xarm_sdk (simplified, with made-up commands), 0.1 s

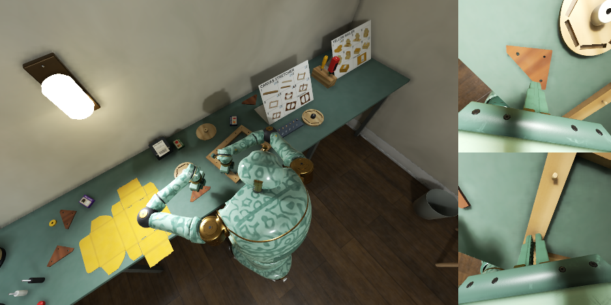R 428 -7 821, 0 0 -100, 68 -73 0, 7. L 415 189 855, 0 0 -100, 68 -74 -1, 0. Base. Camera -107 198 1999, 47 -21 -86, -53 -84 -9
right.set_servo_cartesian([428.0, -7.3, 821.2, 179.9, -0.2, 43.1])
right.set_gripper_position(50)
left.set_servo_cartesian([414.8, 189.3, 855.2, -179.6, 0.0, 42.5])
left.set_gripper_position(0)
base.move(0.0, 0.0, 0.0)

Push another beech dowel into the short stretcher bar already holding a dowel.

right.set_servo_cartesian([427.8, -7.9, 814.1, 179.8, -0.2, 43.2])
right.set_gripper_position(0)
left.set_servo_cartesian([414.9, 189.3, 855.1, -179.7, -0.1, 42.5])
